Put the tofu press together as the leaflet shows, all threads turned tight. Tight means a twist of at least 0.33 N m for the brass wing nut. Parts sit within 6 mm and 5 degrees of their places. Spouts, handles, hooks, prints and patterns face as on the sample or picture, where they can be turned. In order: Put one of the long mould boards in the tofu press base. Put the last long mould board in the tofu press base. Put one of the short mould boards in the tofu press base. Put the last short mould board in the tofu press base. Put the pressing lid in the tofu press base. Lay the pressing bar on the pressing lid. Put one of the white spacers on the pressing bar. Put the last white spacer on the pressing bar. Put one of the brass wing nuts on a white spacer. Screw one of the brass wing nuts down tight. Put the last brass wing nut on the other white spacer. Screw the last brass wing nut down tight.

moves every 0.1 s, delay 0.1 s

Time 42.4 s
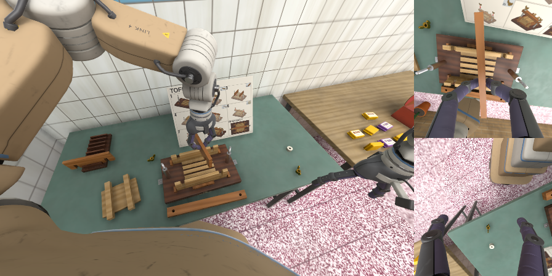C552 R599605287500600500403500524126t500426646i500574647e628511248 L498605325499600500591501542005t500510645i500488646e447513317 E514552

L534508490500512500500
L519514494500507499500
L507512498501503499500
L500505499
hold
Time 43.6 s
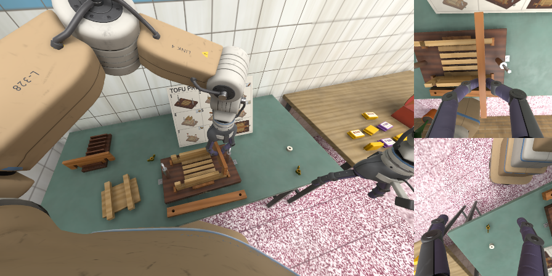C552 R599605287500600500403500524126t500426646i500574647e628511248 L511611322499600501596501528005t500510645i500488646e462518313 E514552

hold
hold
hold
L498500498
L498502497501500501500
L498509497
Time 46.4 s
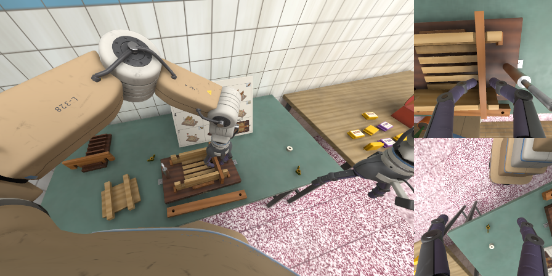C552 R599605287500600500403500524126t500426646i500574647e628511248 L510632322499600502596501528024t500521646i500480647e466532315 E514552

L499493499
L499486499
L498472499
L498460499
L499460499
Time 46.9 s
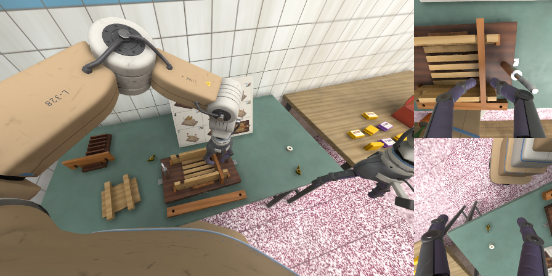C552 R599605287500600500403500524126t500426646i500574647e628511248 L510624322499600502596500528025t500521646i500479647e464528315 E514552

L499468499
L499481499
L499491499
hold
hold
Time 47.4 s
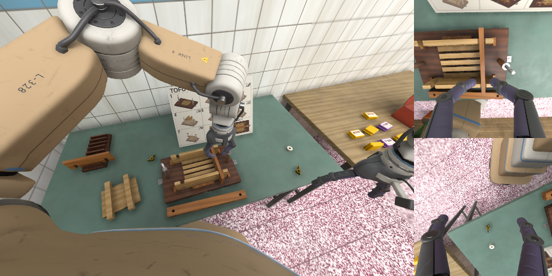C552 R599605287500600500403500524126t500426646i500574647e628511249 L510613322499600502596501528025t500521646i500479647e462519314 E514552

hold
L498499499 B500499504
B499496516
B498492534
B498488550
B498485561
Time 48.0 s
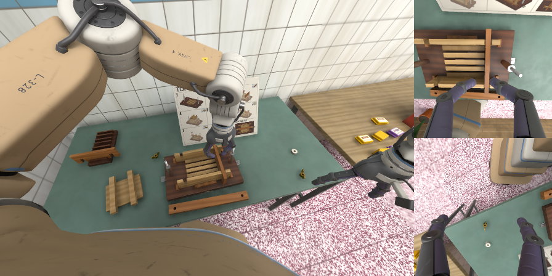C552 R599605287500600500403500524126t500426646i500574647e628511246 L510613322499600502596501528025t500521646i500479647e464519315 E514552

B498484568
B498484569
B498485565
B498487553
B498491537
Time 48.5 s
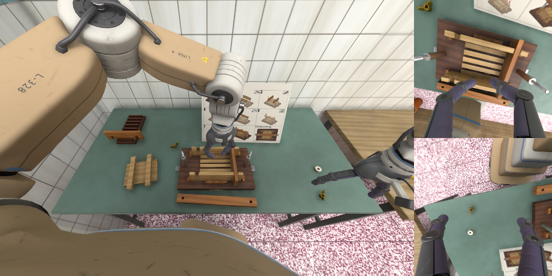C552 R599605287500600500403500524126t500426646i500574647e628511246 L510613322499600502596501528025t500521646i500479647e463519315 E514552

B499495520
hold
hold
hold
hold
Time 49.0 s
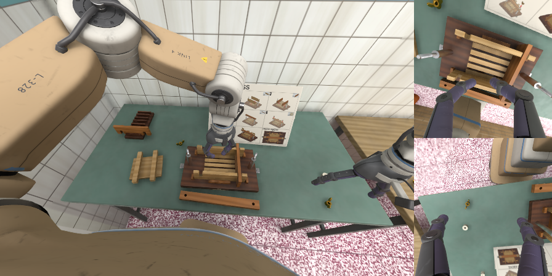C552 R599605287500600500403500524126t500426646i500574647e628511249 L510613322499600502596501528025t500521646i500479647e462519314 E514552

L495489501500498500500
L488481504500496500500
L474484511500492500500
L460493519500487500500
L451498523500484500500
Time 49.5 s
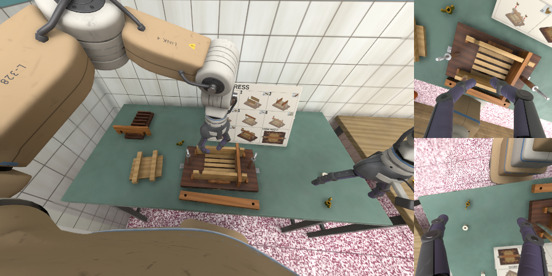C552 R599605287500600500403500524126t500426646i500574647e628511249 L504608325499600502593501536025t500521646i500479647e457516315 E514552

L449499523500483499500
L449499523500483500500
L450499523500483500500
L450499524500483500500
L450499524500483500500
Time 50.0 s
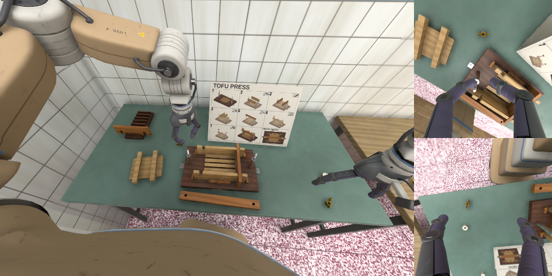C552 R600605287500600500403500524126t500426646i500574647e628511248 L479608337499600501579500562025t500521646i500479647e434517320 E514552

L450499523500483500500
L450499523500483500500e470501496
L450499523500483500500e474501495
L451499524500483500500
L450499523500483500500
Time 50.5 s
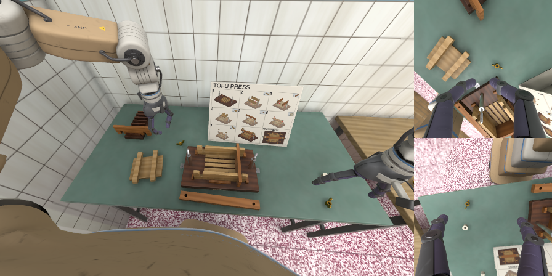C552 R600604287500600500403500524126t500426646i500574647e629511248 L453608350500600500556500583025t500521646i500479647e416517318 E514552

L451499523501483500500
L450499523501483501500
L451500523500483501500
L451501523500483500500
L451505523500483500500
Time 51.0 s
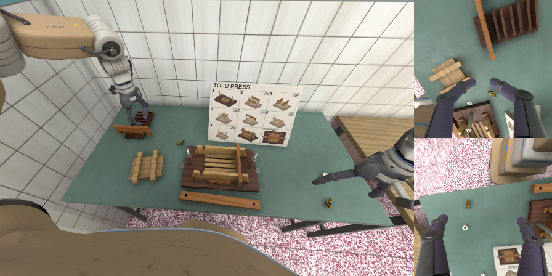C552 R600604287500600500403500524126t500426646i500574647e629511248 L428608362500600500529500596025t500521646i500479647e407520316 E514552

L455516521501485500500
L461528518501487501500
L476533510500491501500
L489531504
L498520500e509520504
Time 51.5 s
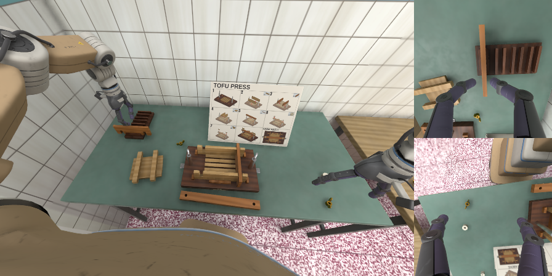C552 R600604287500600500403500524126t500426646i500574647e629511248 L410620371501600499507501600025t500521646i500479647e410531318 E514552

L500509499e505513502
Le504506501
hold
L501498498
hold
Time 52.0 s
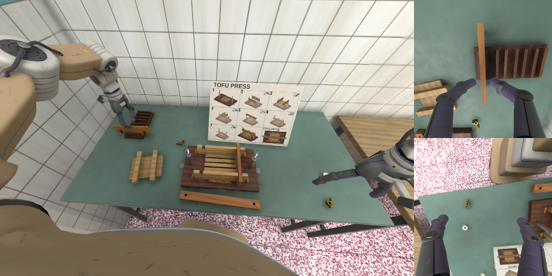C552 R600604287500600500403500524126t500426646i500574647e629510248 L409623372500600499507501600025t500521646i500479647e411535319 E514552

hold
hold
L501498497
L502498496
hold
hold
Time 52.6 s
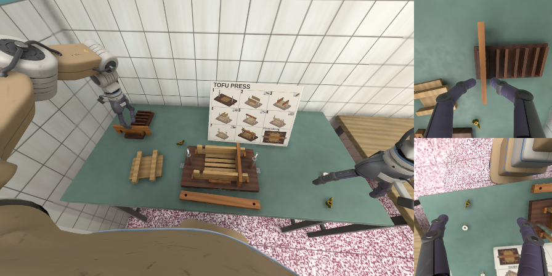C552 R600604287500600500403500524126t500426646i500574647e629510248 L410623371500600500507500600025t500521646i500479647e410535319 E514552

hold
L500501498501500500500
L500505499
L500512499
L500517498
L500516498
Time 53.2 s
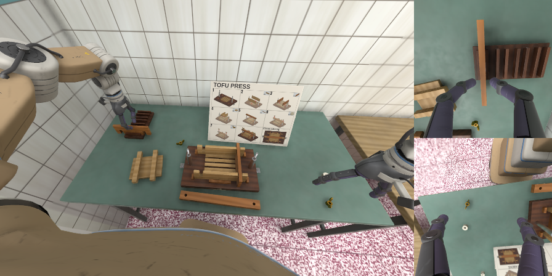C552 R600604287500600500403500524126t500426646i500574647e629510248 L410626372500600500507500600025t500521646i500479647e410536319 E514552

L500511498
L500505498
L500501498
hold
Lt500496500i500505500
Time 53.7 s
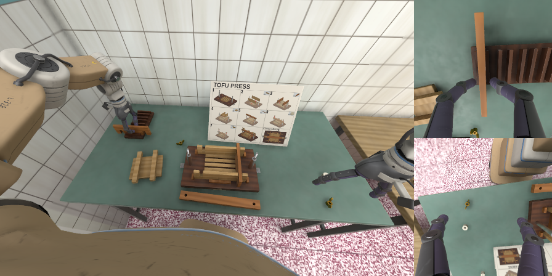C552 R600604287500600500403500524126t500426646i500574647e629510248 L410632372500600500507500600025t500521646i500479647e412540319 E514552

hold
Lt500496500i500505500
Lt500496500i500505500
Lt500496500i500505500
Lt500496500i500505500
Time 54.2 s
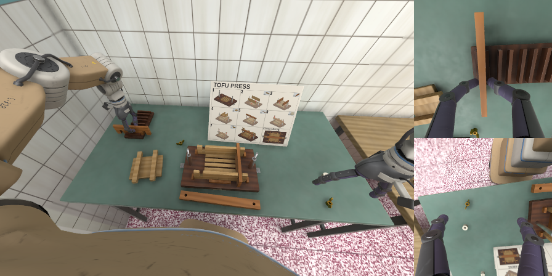C552 R600604287500600500403500524126t500426646i500574647e629510248 L410632372500600500507500600013t500515646i500485647e412540319 E514552

Lt500496500i500505500
Lt500499500i500501499
Lt500492497i500514494
Lt500484492i500525486
Lt500478487i500533480
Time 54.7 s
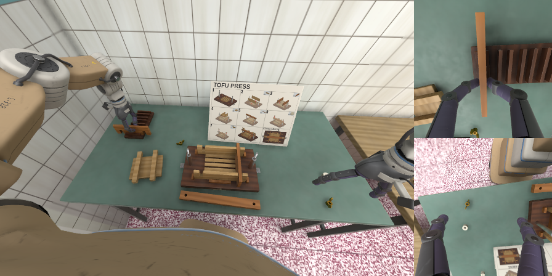C552 R600604287500600500403500524126t500426646i500574647e629510248 L410632372500600500507500600007t500513646i500489646e412540319 E514552

Lt500478488i500531481
Li500532481
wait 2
L500492497
L500485498
L501471498
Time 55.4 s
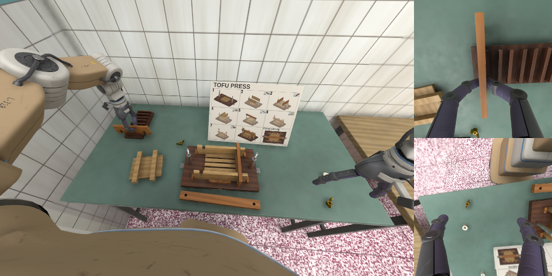C552 R600604287500600500403500524126t500426646i500574647e629510248 L410631371500600500507500600005t500511645i500489646e411540319 E514552

L502458498
L505451495500502500500
L510450492500505500500
L520452486500510500500
L529455482500515500500
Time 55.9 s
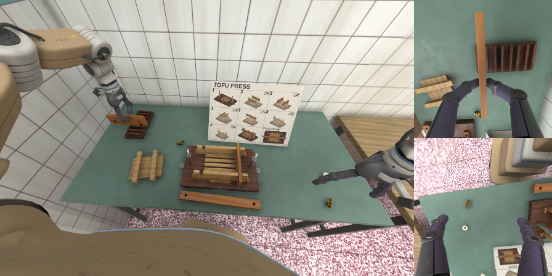C552 R600604287500600500403500524126t500426646i500574647e629510248 L412612371500600501510499599005t500511645i500489646e407527317 E514552

L536465478499518500500
L539475476499520500500e505476496
L539488476499520500500e507480497
L539494475499521500500
L538499475499520500500
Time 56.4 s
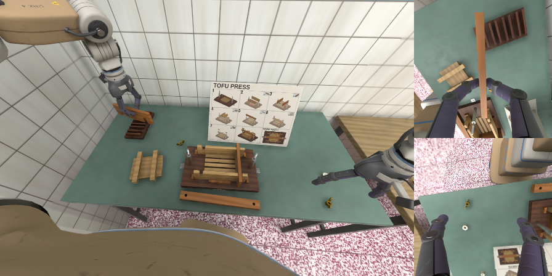C552 R600604287500600500403500524126t500426646i500574647e629511248 L429597361500600501540499592005t500511645i500489646e405514313 E514552

L539498476500520500500
L538499477500520500500
L539499476499521500500
L538499477499520500500
L537498477499520499500
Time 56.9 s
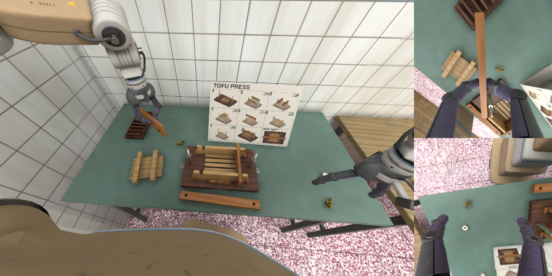C552 R600604287500600500403500524126t500426646i500574647e629511248 L449597349499600501570500571005t500511645i500489646e411511314 E514552

L538498476500520499500
L538498476500520500500e527495504
L538499477500520500500e531494503
L539499477499520500500
L538499477499520500500
